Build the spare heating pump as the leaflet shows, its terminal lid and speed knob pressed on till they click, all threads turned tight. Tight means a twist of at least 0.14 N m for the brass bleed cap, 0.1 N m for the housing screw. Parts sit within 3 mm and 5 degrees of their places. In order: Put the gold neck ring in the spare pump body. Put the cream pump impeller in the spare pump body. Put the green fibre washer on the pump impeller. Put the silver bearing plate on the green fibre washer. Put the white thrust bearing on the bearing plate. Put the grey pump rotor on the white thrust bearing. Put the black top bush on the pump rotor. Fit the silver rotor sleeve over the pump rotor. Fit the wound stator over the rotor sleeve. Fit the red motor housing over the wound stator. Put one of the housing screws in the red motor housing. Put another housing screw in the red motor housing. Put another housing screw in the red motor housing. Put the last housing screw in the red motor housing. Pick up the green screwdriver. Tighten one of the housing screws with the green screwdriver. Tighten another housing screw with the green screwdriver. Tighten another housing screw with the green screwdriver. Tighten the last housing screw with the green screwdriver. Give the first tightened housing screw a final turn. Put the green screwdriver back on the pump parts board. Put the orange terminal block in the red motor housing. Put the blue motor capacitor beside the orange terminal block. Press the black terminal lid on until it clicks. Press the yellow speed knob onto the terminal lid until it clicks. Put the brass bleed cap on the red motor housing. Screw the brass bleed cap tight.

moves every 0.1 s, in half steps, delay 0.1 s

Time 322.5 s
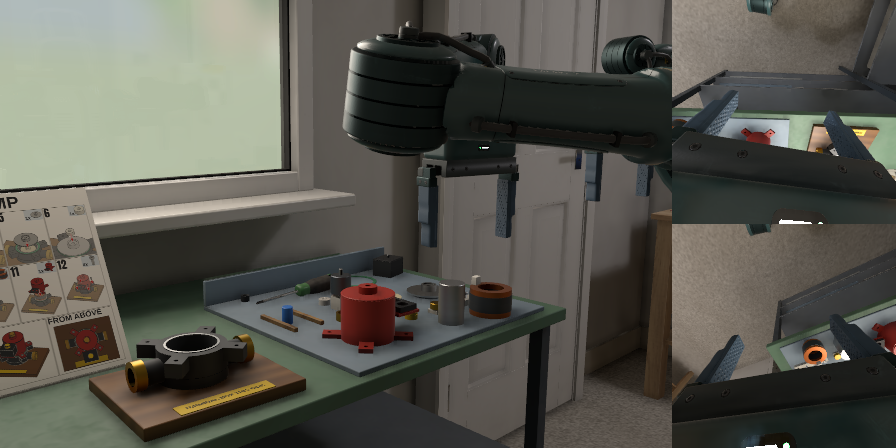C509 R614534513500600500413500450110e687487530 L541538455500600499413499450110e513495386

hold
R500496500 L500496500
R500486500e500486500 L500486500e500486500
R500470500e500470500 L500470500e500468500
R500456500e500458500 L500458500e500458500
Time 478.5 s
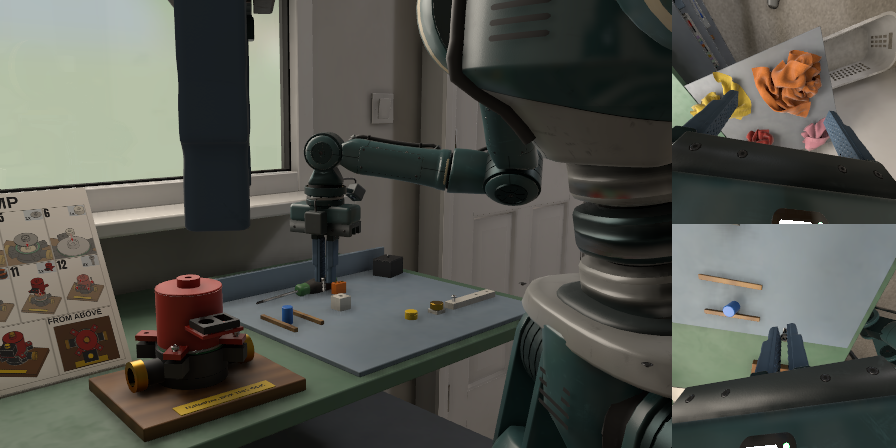C509 R495570522500600500590500457010e567523507 L488507319500600499512499401110e541463267

R409496438500484500500e413512505
R409496438499484502500e412514496
R409498438499484502500e409512490
R411500439499486502500
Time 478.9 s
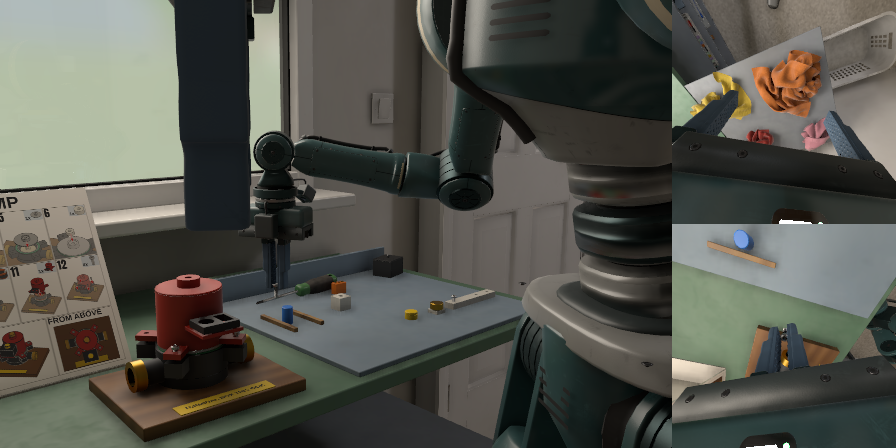C509 R475570509501600500595499467010e549525509 L488507319500600499512499401110e541463267

R414502439500486500500
R426506442500488500500
R441510451499490502500
R463510466499492502500
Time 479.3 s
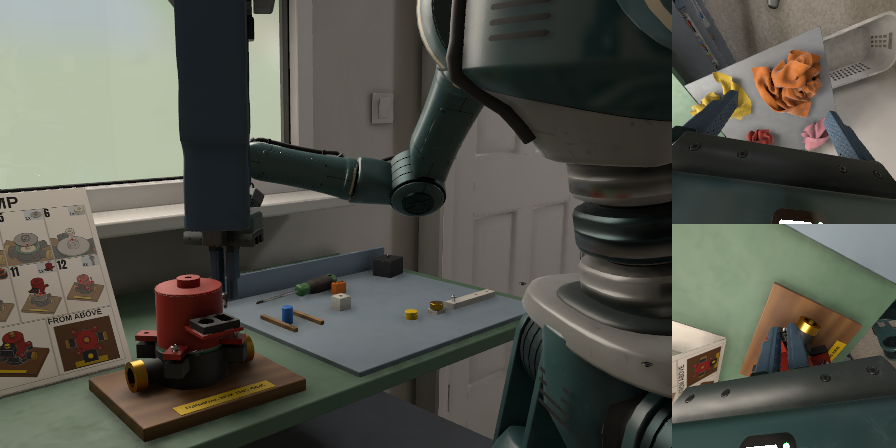C509 R457570496501600500597499477010e530526505 L488507319500600499512499401110e541463267

R483506486
hold
hold
hold
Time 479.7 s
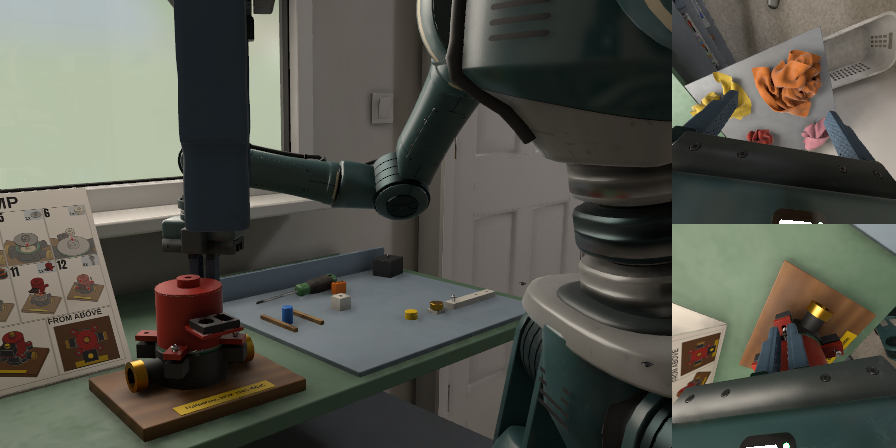C509 R452572492501600500598499481010e525527502 L488507319500600499512499401110e541463267

R500502500
R499506502
R499510502
R500510500
R500510500
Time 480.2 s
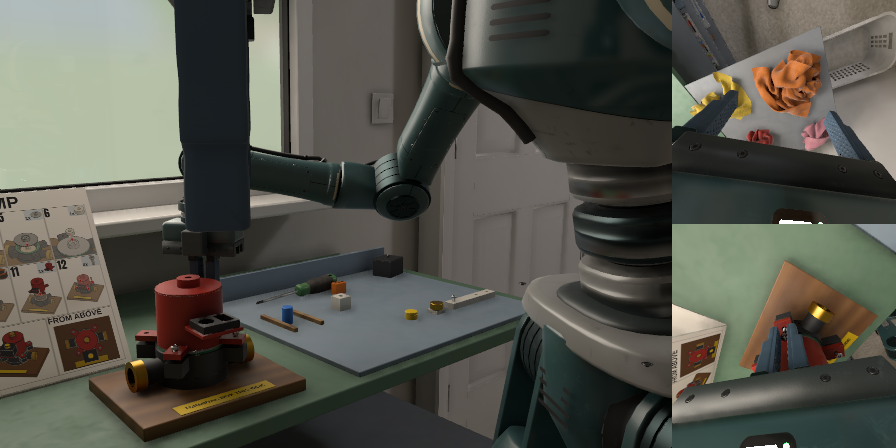C509 R452573492501600500598499481010e525527502 L488507319501600500512499401110e541463267

R500510500
R501510498
R501510498
R500510500
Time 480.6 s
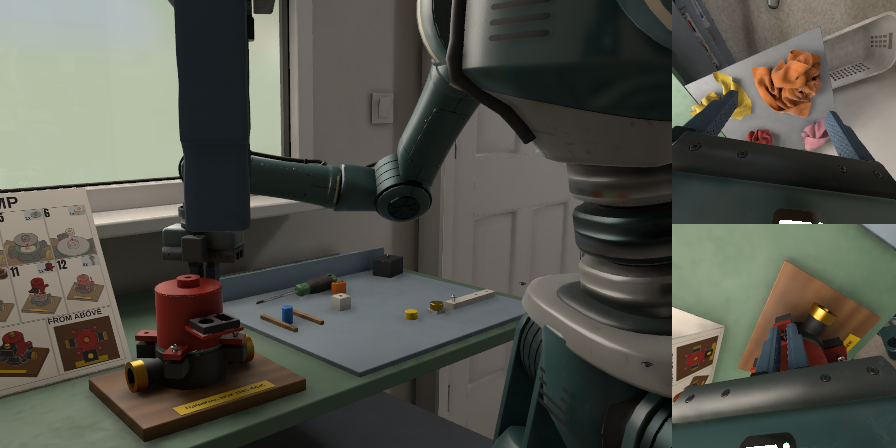C509 R452575492501600500598499481010e526528501 L488507319501600500512499401110e541463267

R502512501
R502508501
hold
hold
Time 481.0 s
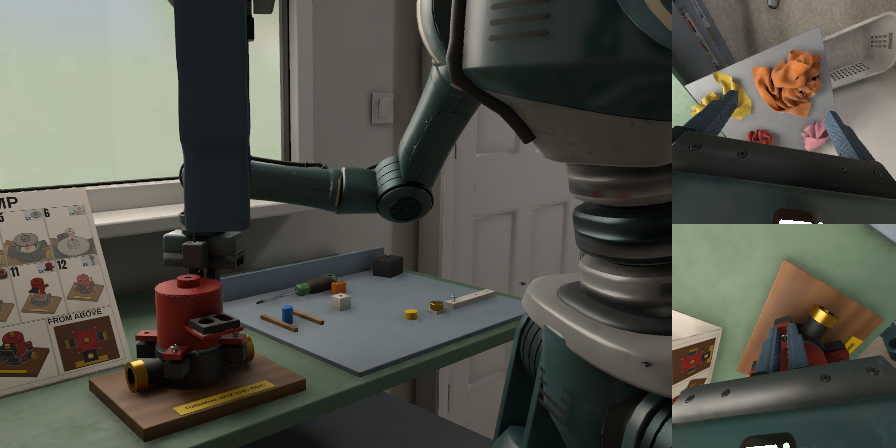C509 R452577491500600499598499481010e526528501 L488507319501600500512499401110e541463267

R500502500500500500504
hold
R500496500
R502486501
R510478510500502500500
R530480526500504500500
R553488543500508500500e551496524
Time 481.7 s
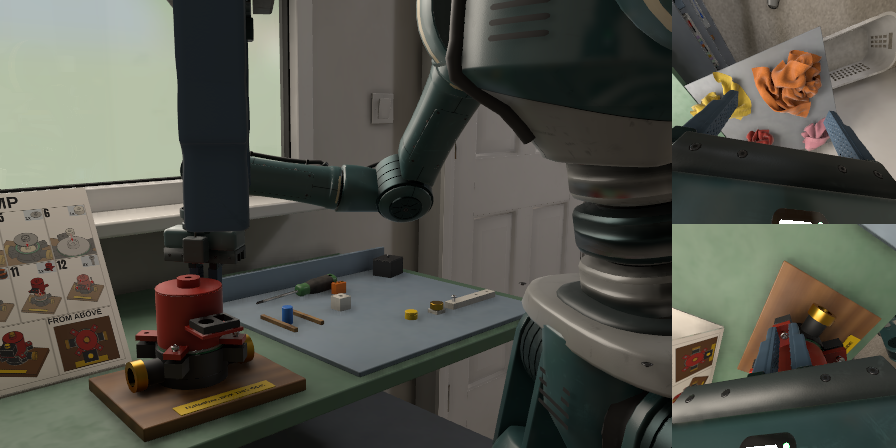C509 R453575492500600500598499480014e527527502 L488507319501600500512499401110e541463267

R571492555500510500500e572494526
R583496559498510499500e585488529
R591500562500512500500e593484524
R591504562500512500500e593486514
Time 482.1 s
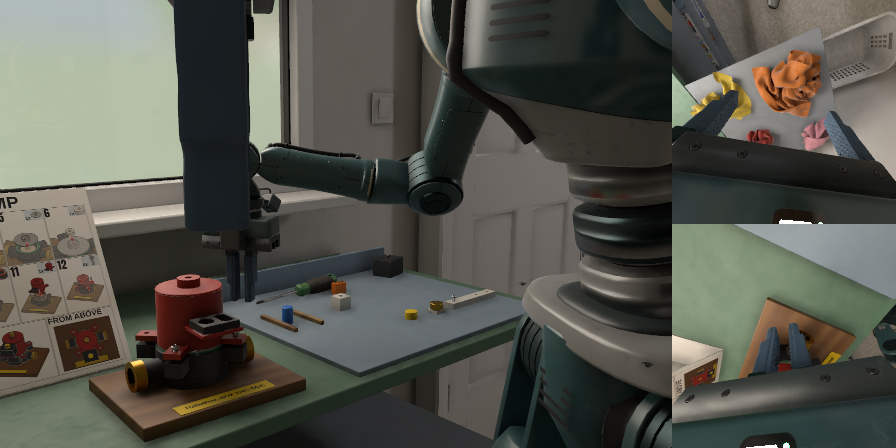C509 R467572503500600499596499474014e541526508 L488507319501600500512499401110e541463267

R594506562501512498500
R592506560501512498500
R592506560501512498500
R592508560500512500500
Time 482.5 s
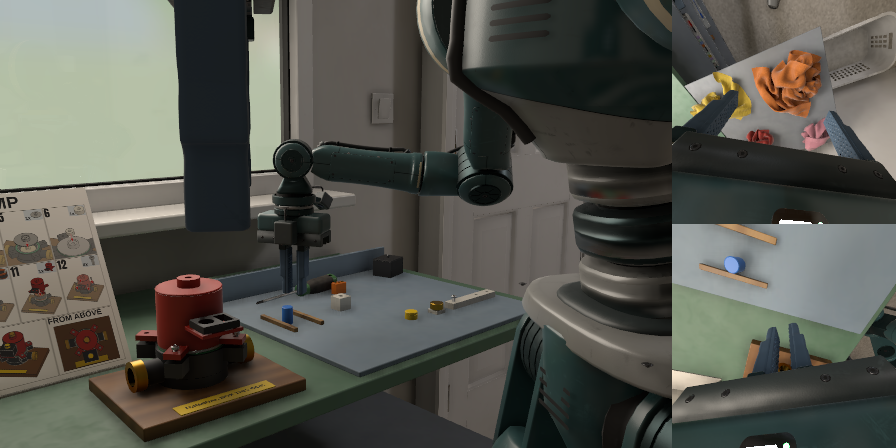C509 R487573516500600499594500465014e561522510 L488507319501600500512500401110e541463267

R592508560500512500500
R592508560500512500500
R592510560501512498500e562488475
R594512562501512498500
